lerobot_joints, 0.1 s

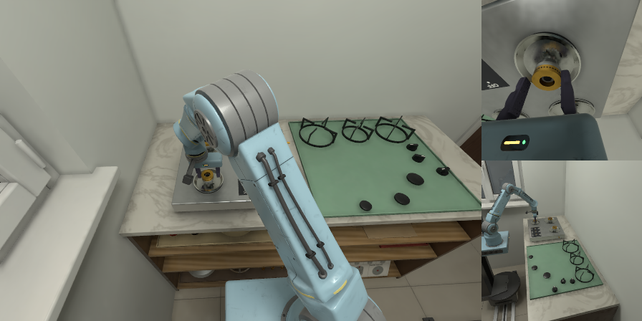R joints -40 38 -10 99 -6 52 13, 500 293 967, 0 -1 -100, 0 100 -1, 53. Torso joints 554. Base. Camera 20 180 1542, 68 -4 -73, -5 -100 0
{"j1.pos": -40.2, "j2.pos": 37.6, "j3.pos": -9.5, "j4.pos": 98.7, "j5.pos": -5.7, "j6.pos": 52.2, "j7.pos": 13.3, "grip.pos": 73, "t1.pos": 554.3, "forward.pos": 0.0, "left.pos": 0.0, "turn_left.pos": 0.0}

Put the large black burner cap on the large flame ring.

{"j1.pos": -40.3, "j2.pos": 37.3, "j3.pos": -9.6, "j4.pos": 98.5, "j5.pos": -5.9, "j6.pos": 52.7, "j7.pos": 13.2, "grip.pos": 73, "t1.pos": 554.4, "forward.pos": 0.0, "left.pos": -0.1, "turn_left.pos": 0.0}
